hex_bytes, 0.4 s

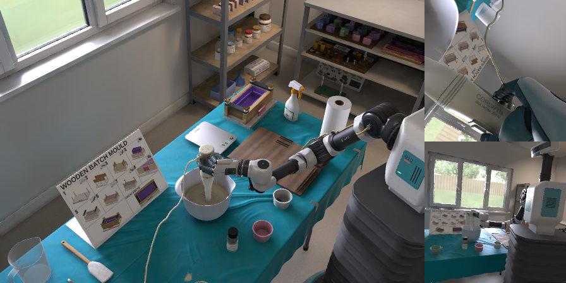R -20 1139 1168, -64 0 77, -77 0 -64, 47, tips 15 15 124, 24 76 125, 7 77 125, -10 43 56, -22 42 51. Base. Camera 1434, 0 67 74, 100 0 0

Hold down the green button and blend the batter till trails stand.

800800800800800800AA6800800800800800800800800800800800800800800800800800800
